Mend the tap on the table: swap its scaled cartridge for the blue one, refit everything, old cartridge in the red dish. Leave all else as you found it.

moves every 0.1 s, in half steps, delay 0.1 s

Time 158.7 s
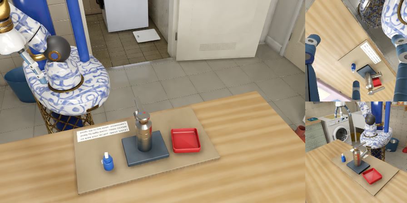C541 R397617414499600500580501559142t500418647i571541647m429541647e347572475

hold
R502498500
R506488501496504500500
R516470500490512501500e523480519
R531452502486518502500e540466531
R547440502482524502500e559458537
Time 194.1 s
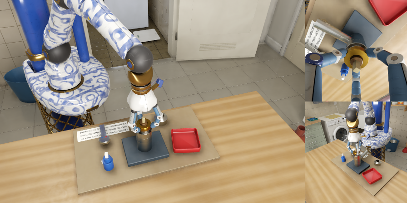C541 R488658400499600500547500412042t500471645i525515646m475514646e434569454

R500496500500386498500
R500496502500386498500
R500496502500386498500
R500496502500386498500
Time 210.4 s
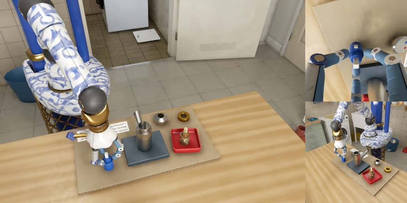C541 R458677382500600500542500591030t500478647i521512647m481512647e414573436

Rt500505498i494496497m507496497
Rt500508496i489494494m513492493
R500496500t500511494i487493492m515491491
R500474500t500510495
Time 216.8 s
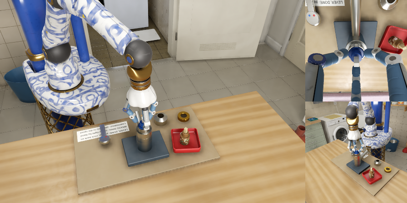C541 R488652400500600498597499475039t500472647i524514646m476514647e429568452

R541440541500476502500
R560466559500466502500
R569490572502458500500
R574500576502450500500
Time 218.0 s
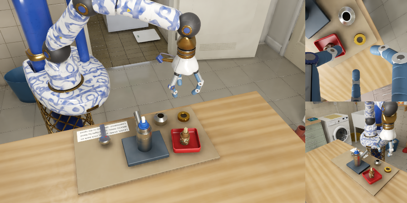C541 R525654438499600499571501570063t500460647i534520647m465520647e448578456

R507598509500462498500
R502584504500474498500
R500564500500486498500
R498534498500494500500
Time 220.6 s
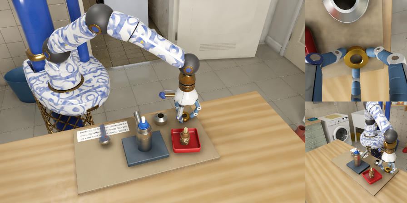C541 R528688440500600500545500589044t500470646i526516647m474515646e456589451

R500454500500498500500
R500424500500490500500
R498402500500476500500
R496390497500464498500
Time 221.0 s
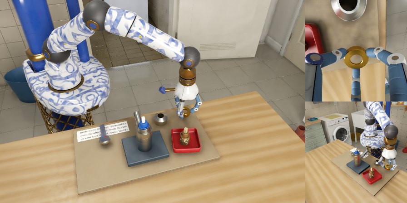C541 R528679440500600500542500591043t500471646i526515646m474515646e454586452

R491390491500454498500
R479396478500446500500
R465404464500440500500
R451420450500438500500
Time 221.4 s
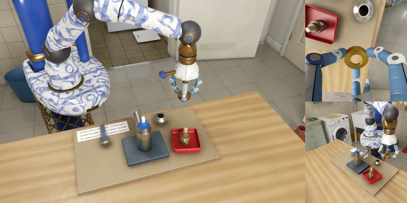C541 R525655438500600500510500600043t500471646i526515646m474515646e446579452

R438440437500436500500
R431462428500436500500
R424480425500436500500
R424492423498440498500
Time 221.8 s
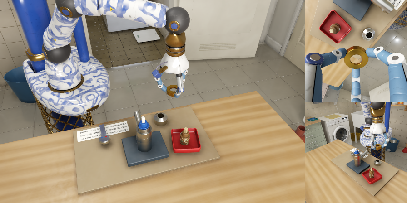C541 R513642425500600500463500593043t500471646i526515646m474515646e435574448

R422498421498446498500
R424504425500452500500
R429512428500462500500
R447524446498474500500
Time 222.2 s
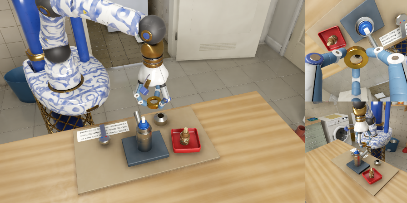C541 R496641408500600500428500570043t500471646i526515646m474515646e423571443

R475538475
R495536495500496500500
hold
R500502502
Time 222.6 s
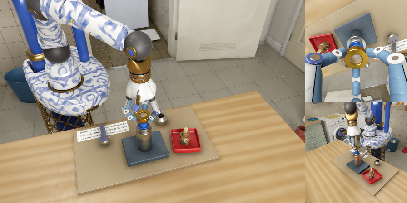C541 R489648401500600500420500560043t500471646i526515646m474515646e419572439

hold
Ri482487491
R500504498500500504500
R500516498501500510500
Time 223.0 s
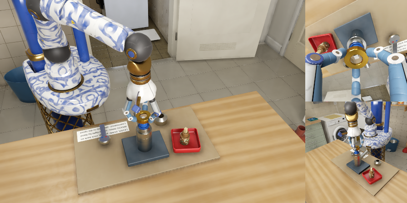C541 R489649401500600500420500560043t500471646i526515646m474515646e419572439

R502522498501500510500
R502522498
R500518500
R500514500
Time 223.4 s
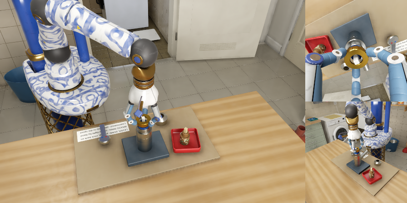C541 R489653400495600501420495560043t500471646i526515646m474515646e422575437

R500510500
R500508500
R498510500
R500514500
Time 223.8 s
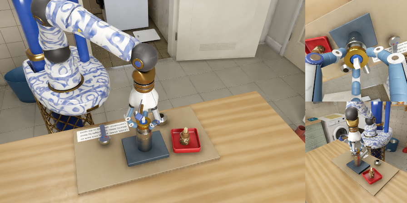C541 R489656400495600501420495560043t500471646i526515646m474515646e422575437

R500512500
hold
hold
R500504500498548500500
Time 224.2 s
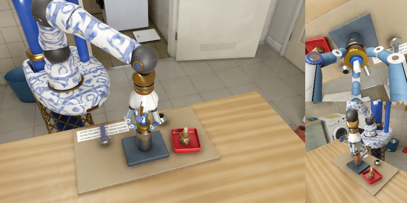C541 R489658400495600501420496560043t500471646i526515646m474515646e422576436

R500504500498598500500
R500504500496616500500
R500502500496616502500
R500502500498616502500
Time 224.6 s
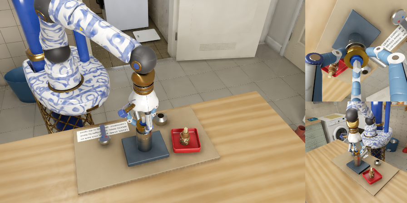C541 R489658400496600500476499597043t500471646i527514646m475515646e424574440

R500502500498616500500
R500502500496616502500
R500502500496618502500
R500502500496618502500i481490492
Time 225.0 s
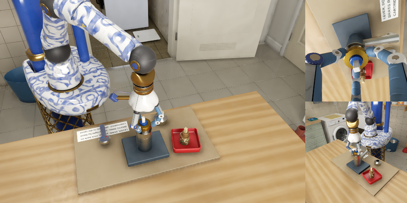C541 R489658400496600501559502581043t500470646i527514646m475515645e427572444

R500502500498616500500
R500502502498616500500
R500502502498616502500
R500502502498616502500
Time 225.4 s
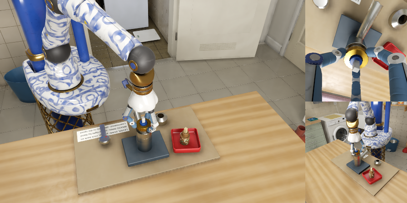C541 R489658400497600501600503506043t500470646i526515646m475514645e430571448

R500502502498616502500
R500502502498616502500
R502502502498616502500
R502500500498616500500
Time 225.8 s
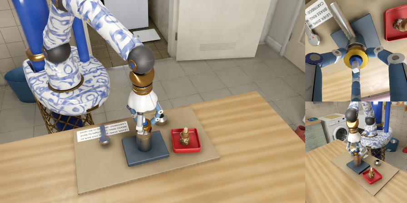C541 R489658400498600501568502427043t500470646i526515646m475514645e433570451

R502500500498616500500
R500502502498614502500
R502502502500614502500
R502500500500616500500
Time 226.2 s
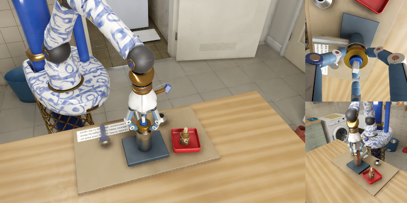C541 R488658400498600500488500401043t500470646i526515645m474514646e436570455

R502500500500616500500
R502500502500614500500
R502500500500614500500
R502500500500616500500
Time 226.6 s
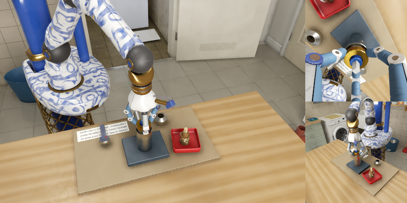C541 R488658400499600500416499445043t500471646i526515645m474515646e439570458

R500500500500616500500
R500500500500614500500
R502500500500612500500
R502500500502600500500
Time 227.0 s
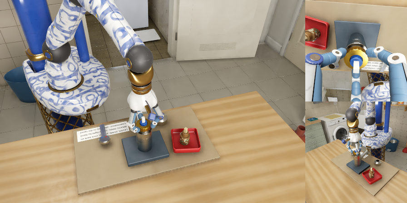C541 R488658400500600500404500529043t500471646i526515646m474515646e442571462

R502500500502588500500
R500502500500574500500i482488492e525510519
R500500500500542500500
hold
